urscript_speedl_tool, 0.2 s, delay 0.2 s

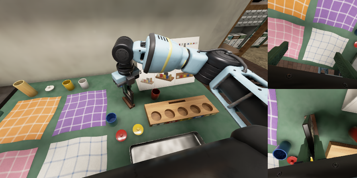R -33 346 304, 0 100 1, 82 -1 57, 9. L -371 184 78, 0 100 -1, 98 0 21, 110. Base. Head -12 48. Camera 465, 0 74 67, 100 0 0

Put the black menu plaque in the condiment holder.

speedl(in_tool([-0.001, -0.001, -0.004, 0.00, 0.00, 0.00]), a=5) # right
rq_move(239) # right
speedl(in_tool([0.000, 0.000, 0.000, 0.00, 0.00, 0.00]), a=5) # left
rq_move(0) # left
set_base([0.000, 0.000, 0.00])
set_head([0.00, 0.00])
